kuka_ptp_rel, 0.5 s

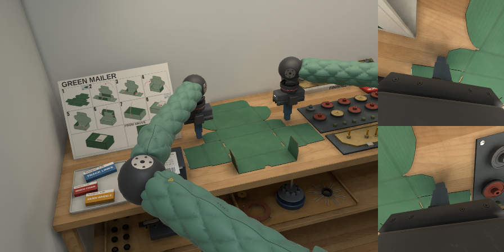R joints 93 33 -88 85 92 -93 61, 891 -140 25, 0 0 -100, -16 -99 0, 0. L joints 99 34 -99 75 98 -88 31, 949 220 26, 0 0 -100, -16 -99 0, 0. Torso joints 458. Base. Camera -68 590 777, 80 -26 -55, -37 -92 -10

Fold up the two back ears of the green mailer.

R: PTP_REL {A1 -0.82, A2 -0.84, A3 -0.09, A4 -0.44, A5 -0.65, A6 0.61, A7 0.36}
L: PTP_REL {A1 -0.86, A2 -0.46, A3 0.09, A4 0.33, A5 -0.56, A6 0.65, A7 0.82}
L: GRIP(0.1)
